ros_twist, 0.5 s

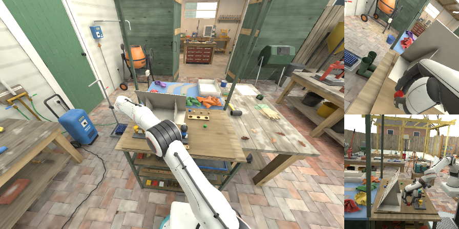R 696 524 72, 4 0 -100, 99 -12 4, 14, tips 21 49 176, 34 84 178, 9 86 178, -14 57 89, -30 56 80. Base. Head 6 40. Camera 27 169 711, 76 8 -64, 11 -99 0

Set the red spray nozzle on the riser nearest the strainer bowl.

twist: {linear: {x: -0.033, y: -0.166, z: 0.141}, angular: {x: 0.00, y: 0.00, z: 0.00}}
gripper: {position: 0.000}
thumb: {thumb_x: 0.001, thumb_y: 0.008, thumb_z: -0.003}
index: {index_x: -0.001, index_y: -0.003, index_z: -0.002}
middle: {middle_x: -0.002, middle_y: -0.005, middle_z: -0.002}
ring: {ring_x: -0.001, ring_y: 0.003, ring_z: -0.012}
little: {little_x: -0.001, little_y: 0.003, little_z: -0.008}
cmd_vel: {linear: {x: 0.000, y: 0.000}, angular: {z: 0.000}}
head: {pan: 0.00, tilt: 0.00}
